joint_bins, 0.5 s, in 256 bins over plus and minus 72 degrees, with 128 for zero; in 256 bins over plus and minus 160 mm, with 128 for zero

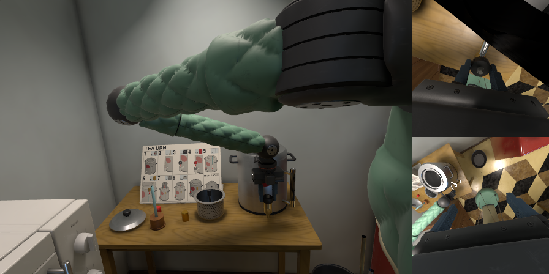R joints 119 28 -92 101 -63 96 -106, 687 1 705, 0 0 -100, 0 -100 0, 110. L joints 76 65 -108 123 66 -68 81, 564 328 124, 0 0 -100, 30 -96 0, 40. Torso joints 802. Base. Camera -262 317 595, 93 27 -25, 26 -96 -8

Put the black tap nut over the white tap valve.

128 128 128 128 128 128 128 255 127 127 128 127 127 129 128 1 128 128 128 128
